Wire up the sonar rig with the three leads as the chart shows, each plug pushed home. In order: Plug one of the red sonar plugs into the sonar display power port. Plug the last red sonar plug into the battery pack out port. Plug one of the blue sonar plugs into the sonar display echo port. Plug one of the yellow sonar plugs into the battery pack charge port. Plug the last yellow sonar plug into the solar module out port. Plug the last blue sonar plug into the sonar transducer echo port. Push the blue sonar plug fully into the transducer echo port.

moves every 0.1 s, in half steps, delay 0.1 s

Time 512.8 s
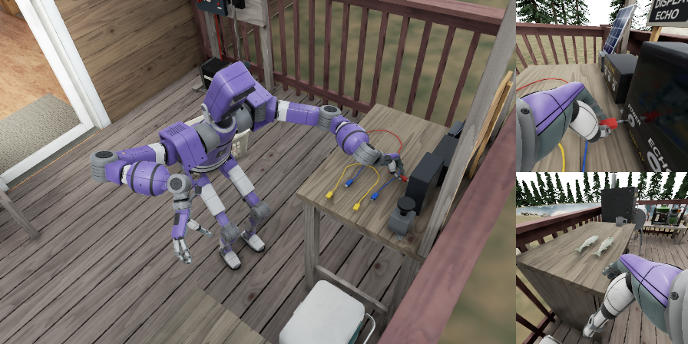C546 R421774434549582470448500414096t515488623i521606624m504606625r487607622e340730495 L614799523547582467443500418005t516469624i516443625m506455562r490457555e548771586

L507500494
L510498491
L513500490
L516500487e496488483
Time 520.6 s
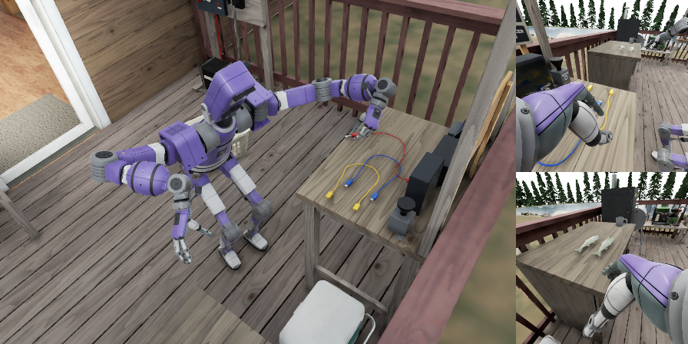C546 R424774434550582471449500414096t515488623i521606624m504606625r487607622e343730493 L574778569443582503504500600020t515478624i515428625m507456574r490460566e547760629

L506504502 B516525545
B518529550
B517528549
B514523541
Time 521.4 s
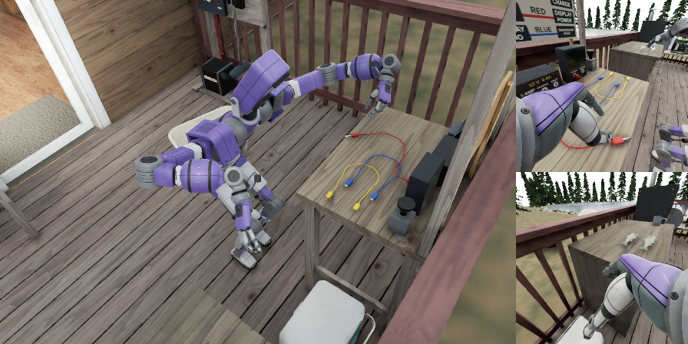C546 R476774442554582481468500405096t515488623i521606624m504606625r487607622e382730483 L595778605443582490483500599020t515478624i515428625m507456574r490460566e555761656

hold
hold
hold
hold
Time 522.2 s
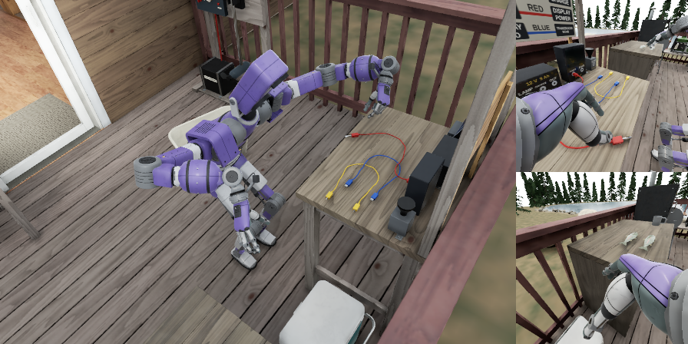C546 R474774442554582481468500405096t515488623i521606624m504606625r487607622e382730483 L594782605444582491483500599020t515478624i515428625m507456574r490460566e554762657

L499558502
L499552502
L501542503
L501530503
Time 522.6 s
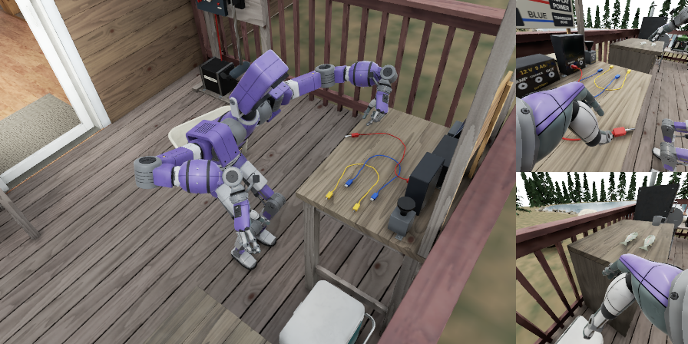C546 R474774442554582481468500405096t515488623i521606624m504606625r487607622e382730483 L594794605443582491483500599020t515478624i515428625m507456574r490460566e553765659

L500514500
L500506500
hold
hold
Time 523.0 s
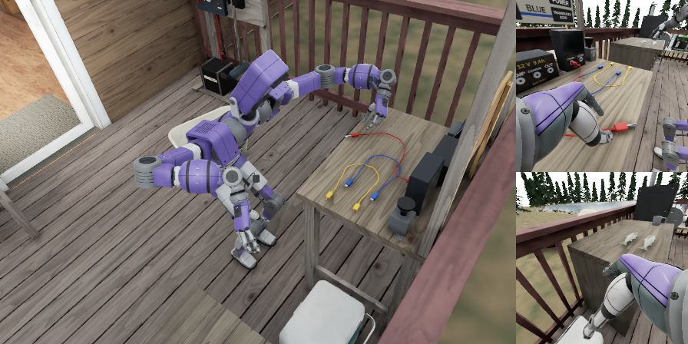C546 R474774442554582481468500405096t515488623i521606624m504606625r487607622e382730483 L595797605444582491483500599020t515478624i515428625m507456574r490460566e552765659

L488508497
L477520492
L469530491
L464536489
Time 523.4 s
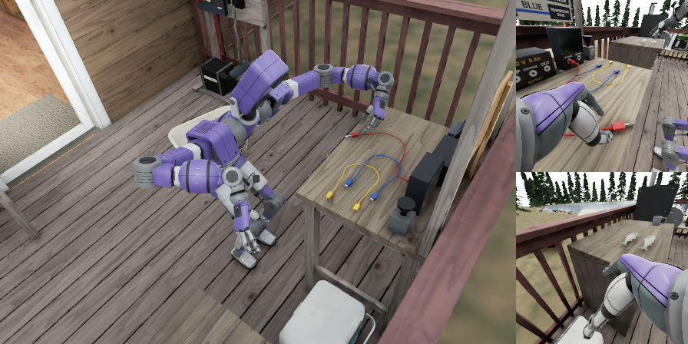C546 R474774442554582481468500405096t515488623i521606624m504606625r487607622e382730483 L590801604444582491483499599020t515478624i515428625m507456574r490460566e550765663

L467534490
L476530494
L486524496
L494516498
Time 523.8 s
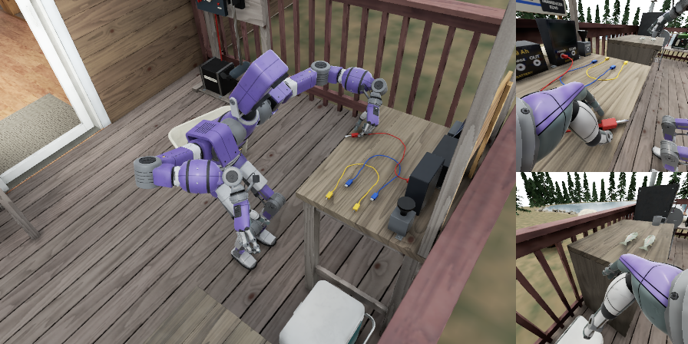C546 R474774442554582481468500405096t515488623i521606624m504606625r487607622e382730483 L585808603444582491483500599020t515478624i515428625m507456574r490460566e547764666

L498508499
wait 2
Lt500498500i500502500
Lt500496500i500504500
Lt500496500i500504500
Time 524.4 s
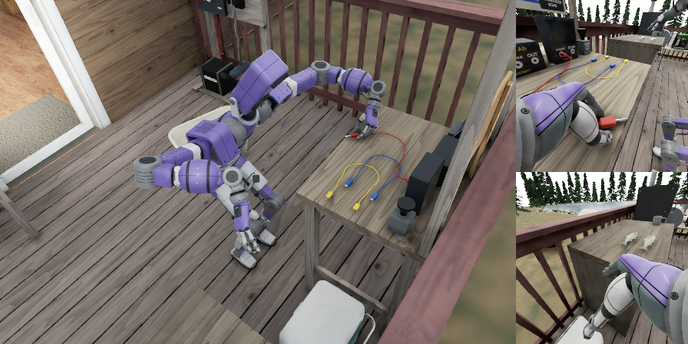C546 R474774442554582481468500405096t515488623i521606624m504606625r487607622e382730483 L585809602444582491483500599019t515477624i515429625m507456574r490460566e547764666

Lt500496500i500505500
Lt500496500i500505500
Li500505500
Lt500497500i500505500
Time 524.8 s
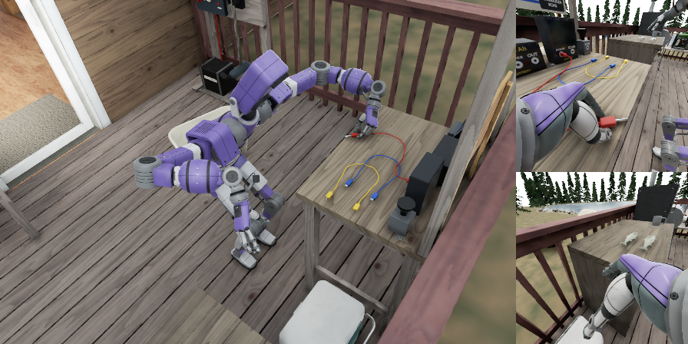C546 R474774442554582481468500405096t515488623i521606624m504606625r487607622e382730483 L585809603444582491483500599011t515472624i515435625m507456574r490460566e547764666

Lt500497500i501505500
Lt500496500i501505500
Lt500501500i500501500
Lt501488496i502513495m500500499r500500499
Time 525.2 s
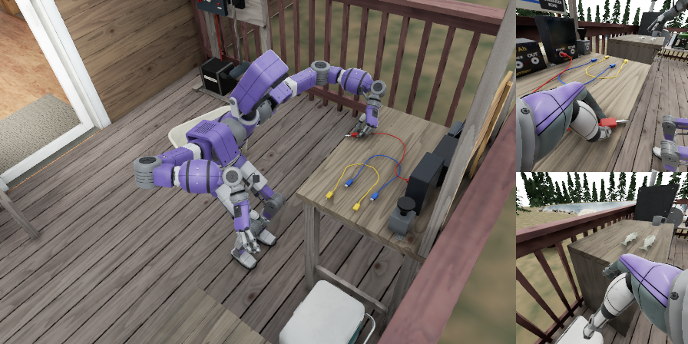C546 R474774442554582481468500405096t515488623i521606624m504606625r487607622e382730483 L585809603444582491483500599007t515469625i516439626m507456574r490460566e547764666

Lt502475490i504525488m500500497r500500497
Lt504465484i506533482
Li505531483m500500497r500500497
Li504532483m500500497r500500497
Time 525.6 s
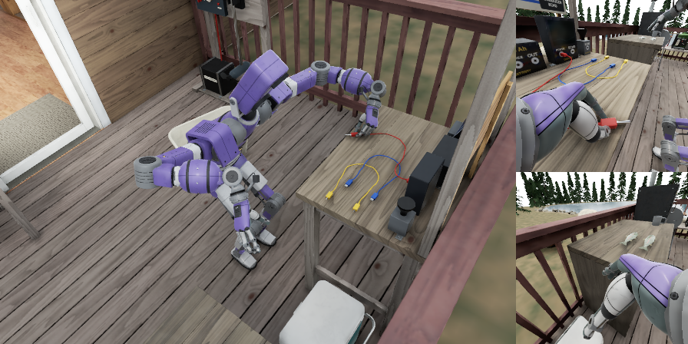C546 R474774442554582481468500405096t515488623i521606624m504606625r487607622e382730483 L585809603444582491483500599004t514468624i518442625m507456571r490460563e547764666

Lm500500497
Lt506467484m500500497r500500497
L500496500
L500484500m500500497r500499497
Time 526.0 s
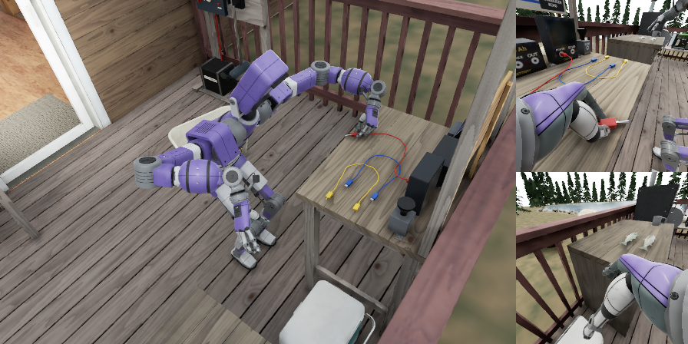C546 R474774442554582481468500405096t515488623i521606624m504606625r487607622e382730483 L585808603444582491483500599004t514467623i516441625m507456568r490460560e547764666

L500468500
L503452497500496500500t506468485m500500497r500499498
L507444494500490500500
L512456488500478500500
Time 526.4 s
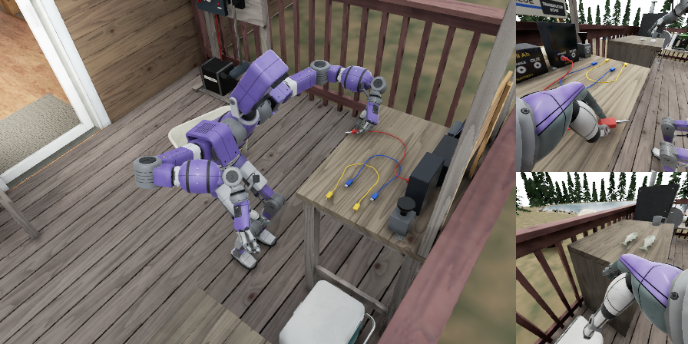C546 R474774442554582481468500405096t515488623i521606624m504606625r487607622e382730483 L585801602444582490481500598003t515467623i516441625m507456565r490459557e546762667

L518472479497470501500m500499498r500499499
L518486477497466501500
L521494476500462500500
L521496476500462500500
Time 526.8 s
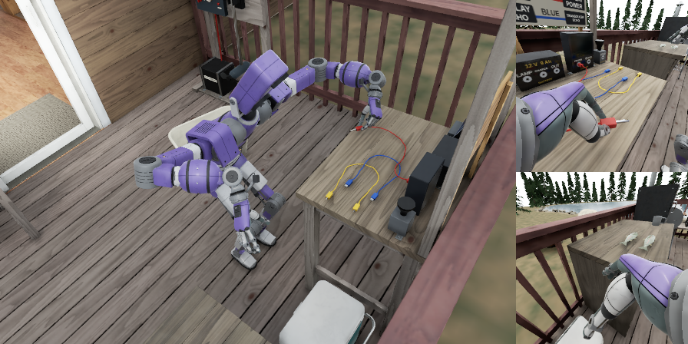C546 R474774442554582481468500405096t515488623i521606624m504606625r487607622e382730483 L589795597447582477460500591004t515467623i516441625m507455563r490458556e544760670

L521496476500462500500
L519496476500462500500
L519496476501462498500
L519496476499462497500
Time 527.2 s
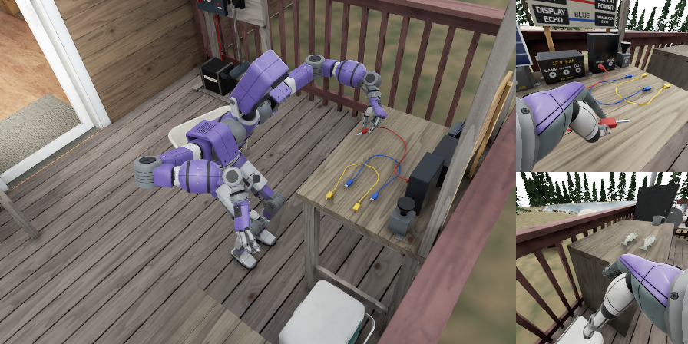C546 R474774442554582481468500405096t515488623i521606624m504606625r487607622e382730483 L594794591456582463435499576004t515467623i516441625m507455562r490458556e541758673

L519496476498462499500
L520496474500462500500
L519498476500462500500t507468485r500499500
L520500474500462500500
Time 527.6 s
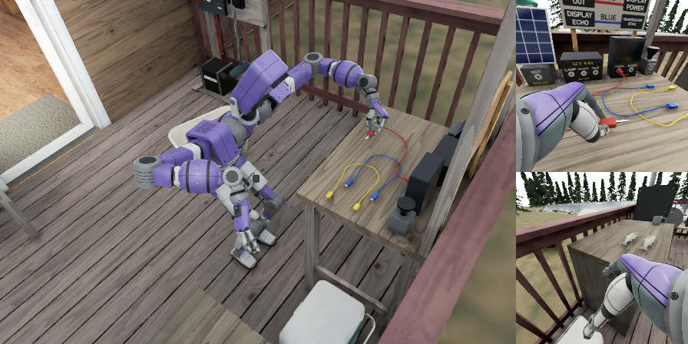C546 R474774442554582481468500405096t515488623i521606624m504606625r487607622e382730483 L599793585468582452417500555004t515467623i516441625m507455562r490458556e540757674

L519500476500462500500
L518498473500462500500
L518498473500462500500
L520502474500462500500
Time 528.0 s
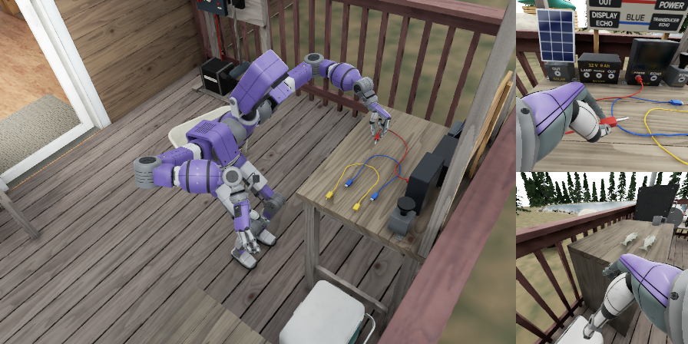C546 R474774442554582481468500405096t515488623i521606624m504606625r487607622e382730483 L603793579483582446405500530004t518467624i516441625m507455562r490457556e542758672

L520502474500460500500
L520500474500460500500
L520500474501462498500e528518471
L519502471501462498500e531516463
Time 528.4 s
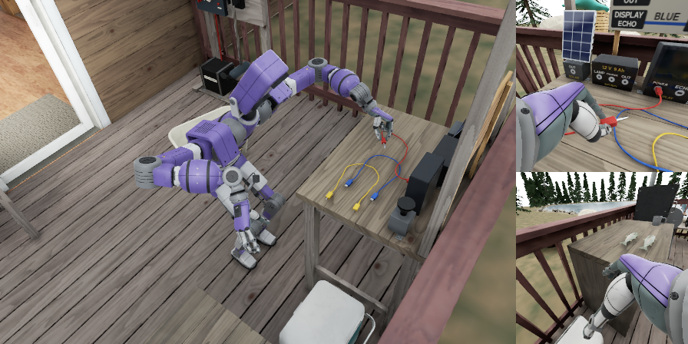C546 R474774442554582481468500405096t515488623i521606624m504606625r487607622e382730483 L608794574499582443400499501004t518467624i516441625m507455562r490457556e547763666

L519502471498462499500
L519506471498462499500
L521506472500462500500t502468485
L519506471500462500500
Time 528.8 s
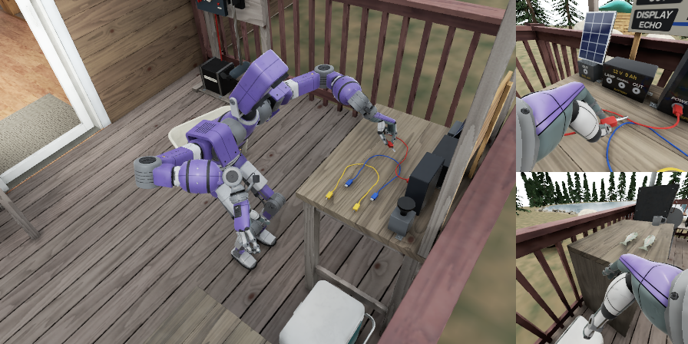C546 R474774442554582481468500405096t515488623i521606624m504606625r487607622e382730483 L613794568515582444404500473004t518467624i516441625m507455562r490457556e554768656

L519506471500462500500
L519506471502462501500
L519506471502462501500
L519508471500462500500
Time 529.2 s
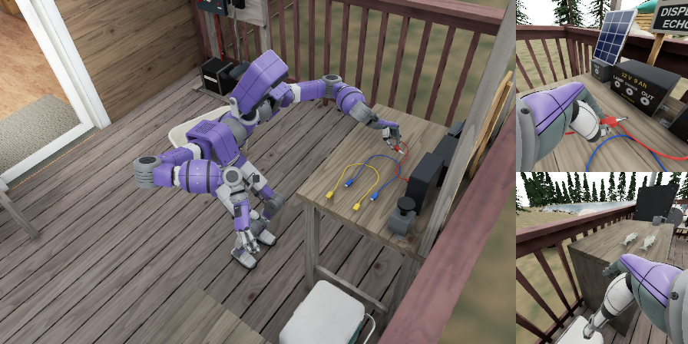C546 R474774442554582481468500405096t515488623i521606624m504606625r487607622e382730483 L618795562530582451415499447004t517467624i516441625m507455562r490457556e561773640

L520508469500462500500
L520508469503462499500
L520506469503462499500
L519506471500466500500e509498423
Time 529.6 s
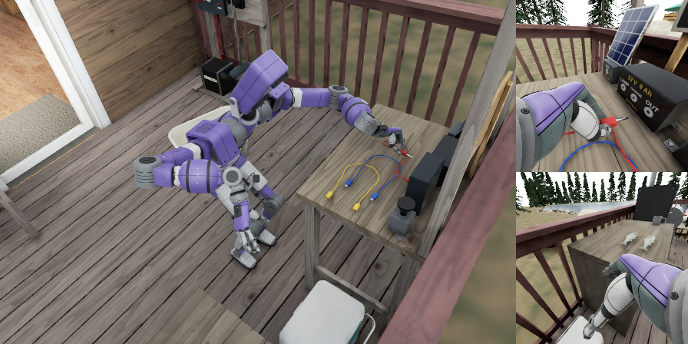C546 R474774442554582481468500405096t515488623i521606624m504606625r487607622e382730483 L622797556542582462433500425004t517467624i516441625m507455562r490457556e564776622

L521506472500472500500
L527508472500480500500
L531508470500488500500
L527506479
